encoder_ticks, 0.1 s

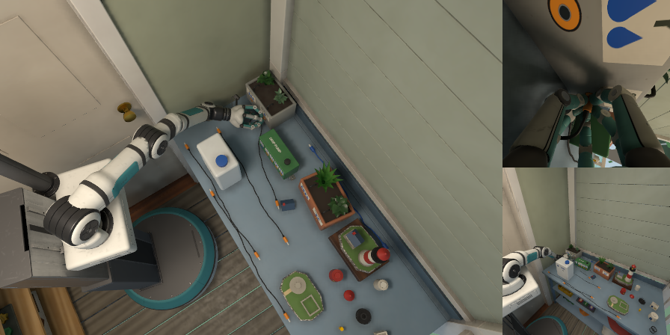R joints -43 103 35 -97 57 -171, 746 357 44, 89 -31 -34, -8 -83 55, 9, tips 0 -9 144, 16 0 141, 2 15 145, -9 10 145, -10 -2 144. Torso joints 874. Base. Camera 530 -333 1474, 7 32 -95, 95 -32 -4
1559,3219,2449,941,2694,108,9,0,-9,144,16,0,141,2,15,145,-9,10,145,-10,-2,144,874,0,0,2048

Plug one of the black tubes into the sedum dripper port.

1571,3198,2502,866,2674,165,7,0,7,133,-3,1,130,-9,-12,126,8,-10,126,13,4,126,874,0,0,2048
